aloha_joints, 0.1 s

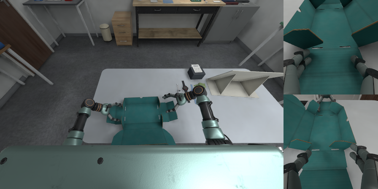R joints 6 21 89 70 -95 0, 447 -187 96, -2 75 -66, 100 6 4, 98, tips 0 -58 146, 12 57 147, -12 57 147. L joints -2 18 86 67 -86 -9, 409 180 22, 3 -75 -66, -100 2 -7, 102, tips 0 60 146, 12 -60 147, -12 -58 147. Torso joints 743. Base. Head 0 57. Camera 122 0 741, 54 0 -84, 0 -100 0
[-0.032, 0.321, 1.500, 1.172, -1.493, -0.156, 0.81, 0.000, 0.060, 0.146, 0.012, -0.060, 0.147, -0.012, -0.058, 0.147, 0.111, 0.362, 1.558, 1.217, -1.655, 0.004, 0.78, 0.000, -0.058, 0.146, 0.012, 0.057, 0.147, -0.012, 0.057, 0.147, 0.743, 0.000, 0.000, 0.000, -0.001, 1.001]

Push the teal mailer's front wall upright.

[-0.039, 0.315, 1.492, 1.159, -1.485, -0.167, 0.83, 0.000, 0.063, 0.146, 0.012, -0.061, 0.147, -0.012, -0.056, 0.147, 0.106, 0.350, 1.645, 1.162, -1.648, 0.045, 0.78, 0.000, -0.058, 0.146, 0.012, 0.057, 0.147, -0.012, 0.057, 0.147, 0.743, 0.000, 0.000, 0.000, -0.002, 1.001]
